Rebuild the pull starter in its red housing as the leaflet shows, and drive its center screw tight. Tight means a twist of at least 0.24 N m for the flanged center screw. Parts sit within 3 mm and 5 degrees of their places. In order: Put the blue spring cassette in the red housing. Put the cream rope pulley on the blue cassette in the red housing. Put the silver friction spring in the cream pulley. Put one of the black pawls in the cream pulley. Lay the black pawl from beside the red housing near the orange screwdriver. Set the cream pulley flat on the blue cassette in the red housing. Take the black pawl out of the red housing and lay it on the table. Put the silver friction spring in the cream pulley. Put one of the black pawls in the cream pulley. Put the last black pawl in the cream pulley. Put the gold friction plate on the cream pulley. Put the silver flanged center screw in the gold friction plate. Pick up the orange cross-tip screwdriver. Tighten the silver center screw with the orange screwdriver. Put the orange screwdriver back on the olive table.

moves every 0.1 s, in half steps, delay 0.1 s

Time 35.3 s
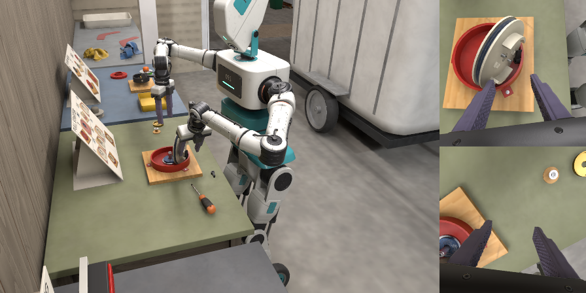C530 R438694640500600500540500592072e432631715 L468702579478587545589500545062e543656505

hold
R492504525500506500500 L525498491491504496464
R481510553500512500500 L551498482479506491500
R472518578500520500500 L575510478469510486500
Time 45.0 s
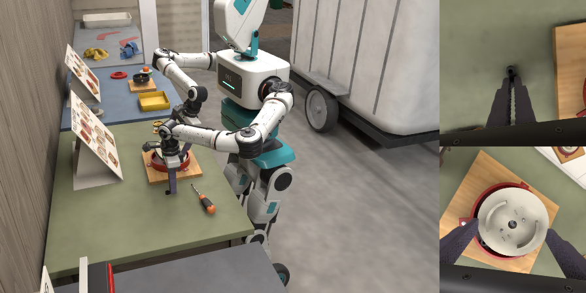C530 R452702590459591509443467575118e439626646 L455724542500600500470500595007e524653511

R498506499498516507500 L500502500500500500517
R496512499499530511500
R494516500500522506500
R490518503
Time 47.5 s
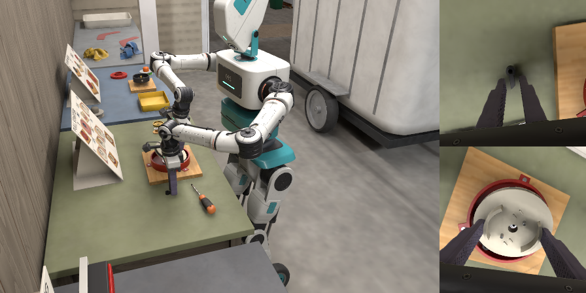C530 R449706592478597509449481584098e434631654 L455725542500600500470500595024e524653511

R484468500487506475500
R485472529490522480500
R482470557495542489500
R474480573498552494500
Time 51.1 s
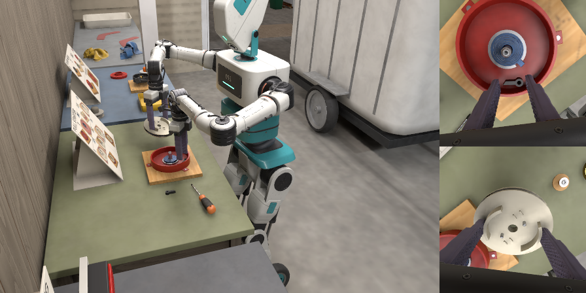C530 R431698636500600499545501589097e431632711 L461712588500600500529500596045e503650526

L501510498
L500510500
L500510500
L501510502
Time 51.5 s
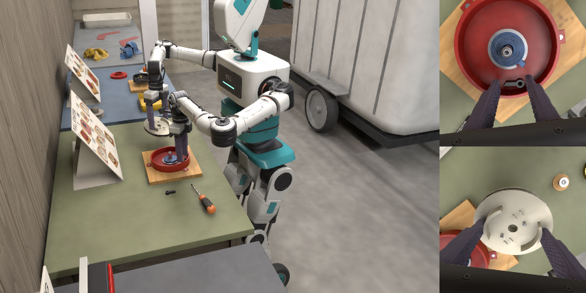C530 R431698636500600499545501589097e431632711 L461714587500600500529500596045e504651526

L500510500
L500510500
L500512500
L500512500
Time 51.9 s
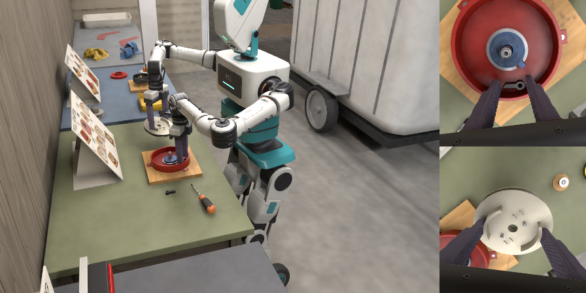C530 R431698636500600499545501589097e431632711 L461717587500600500529500596045e504652526

L500510500
L500508500e501496498
L500506500
hold
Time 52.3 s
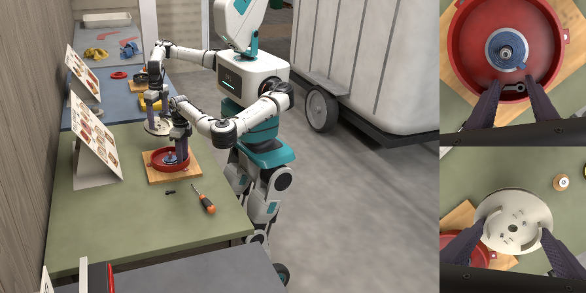C530 R431698636500600499545501589097e431632711 L461719587500600500529500596045e504653526

hold
hold
L500500500500500500483
hold
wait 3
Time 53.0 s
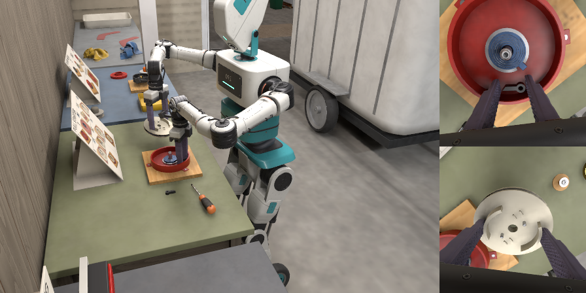C530 R431698636500600499545501589097e431632711 L461719587500600500529500596040e504653526

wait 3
L498492501
L496480501
L496462501
L498446501
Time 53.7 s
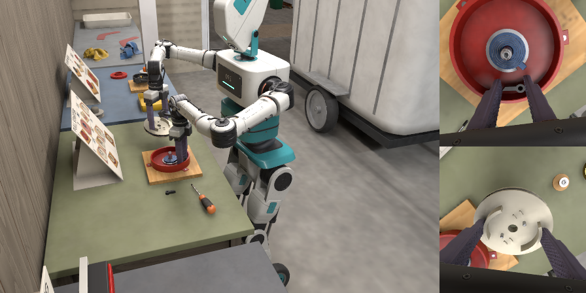C530 R431698636500600499545501589097e431632711 L461717587500600500529500596039e504652526

L503430495504498499500
L506424490512496499500
L510444483531488498500
L515470477547480498500
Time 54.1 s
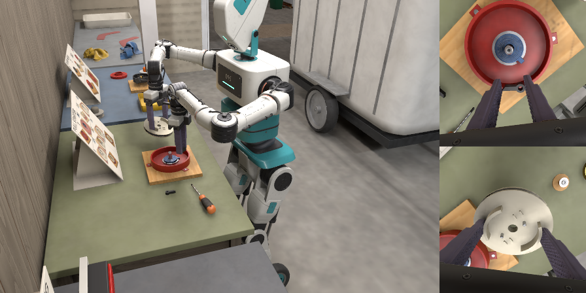C530 R431698636500600499545501589097e431632711 L461702587500600504528496596039e505646524

L517484471557476497500
R501498498 L518484468559476496500
R507494481499500496500 L516482469557476497500
R514492461498500492500 L516482467557476497500
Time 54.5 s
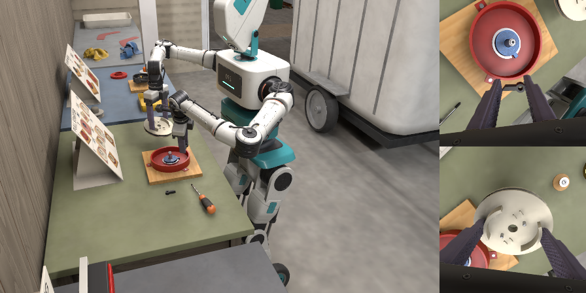C530 R431698636500600499545501589097e431632711 L464697581498590543512457590039e526654510

R521494440495500491500 L513482465557476497500e601530477
R527494424493500489500 L515480463557476497500e593522485
R532496419492500488500 L515476463557476497500
R531500417492500488500 L512476461557476497500
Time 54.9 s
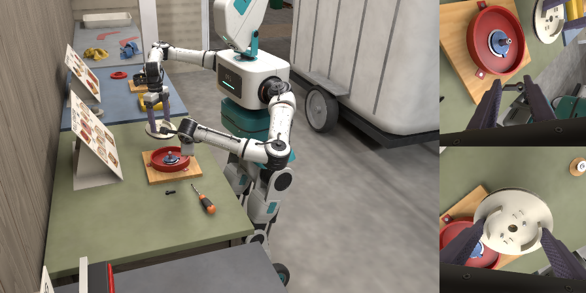C530 R435697623507600496545500589097e428632701 L468692573488564576496423564039e548661505

R529502417492500488500 L512476459557478497500
R531502417492500488500 L513474457557478497500
R531506417492500488500 L513474455557476497500
R528510422492500488500 L511474456557476497500e551538519
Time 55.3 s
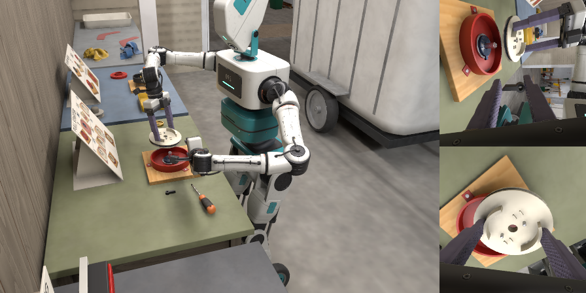C530 R442697605517598492545500589097e426634685 L471687564473526593486404523039e564665505

R520516443493500489500 L511476456555478497500e543554528
R511518466494500493500 L511478458553480498500e539564537
R506512484 L509484471535486499500e525550531
L503494489515494500500
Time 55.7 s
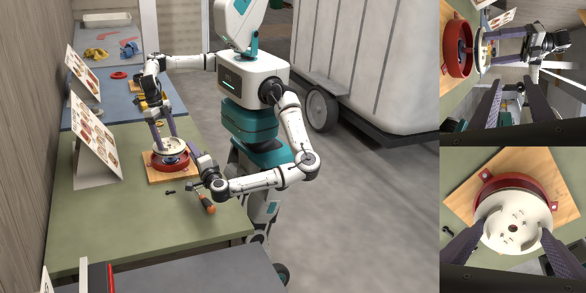C530 R447701592525596488545500590097e427638675 L473682553457488589484404479039e574676511

hold
hold
L501500502
hold
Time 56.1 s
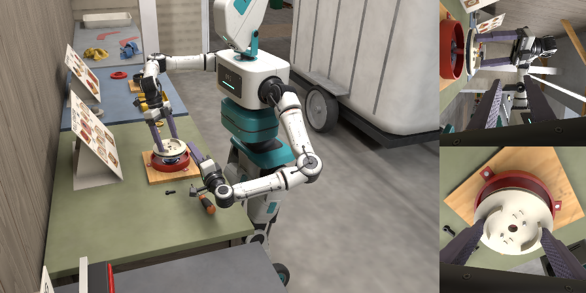C530 R447701591525596487545500589097e427639675 L474681552454482587485405473039e575679513

R501502502
R499506502
R499508502499500498500
R500510500
R500510500
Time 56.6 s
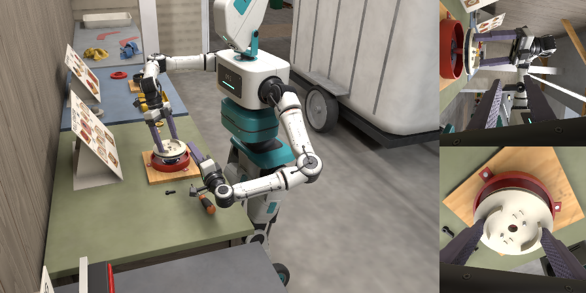C530 R447702592525596487545500590097e427639675 L474681552454482587485405473039e575679513

R500510500
R502510499
R502510499
R500510500
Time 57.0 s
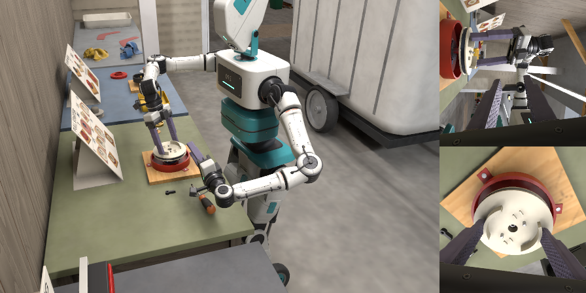C530 R447705591526596487545500589097e427641675 L474681552454482587485405473039e575679513

R500510500
R498510501
R500510500
R500510500
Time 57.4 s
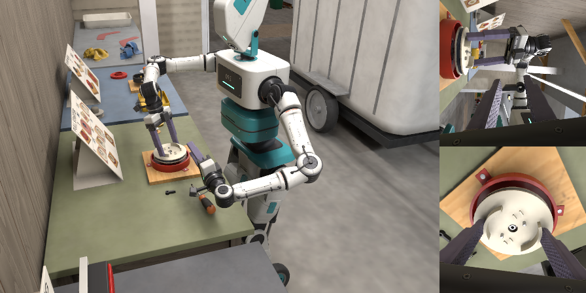C530 R447707591526596487545500590097e427642675 L474681552454482587485405473039e575679513

R500510500
R500510500
R500512500
R500512500
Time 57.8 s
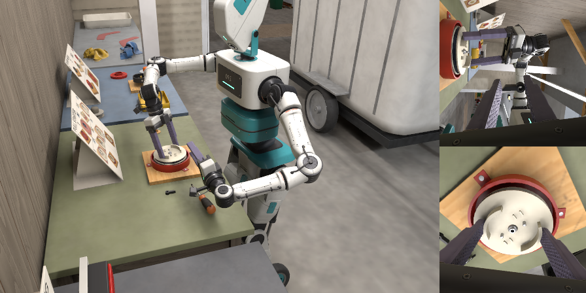C530 R447710591526596487545500590097e427643675 L474681552454482587485405473039e575679513

R500510500
R500508500
hold
hold
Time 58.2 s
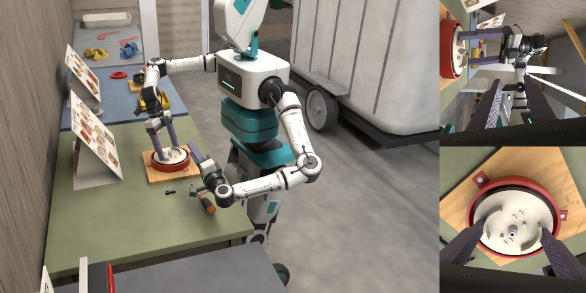C530 R447712591526596487545501590097e427644675 L474681552454482587485405473039e575679513

R500504500500500500514
R500504500500500500511
hold
hold
hold
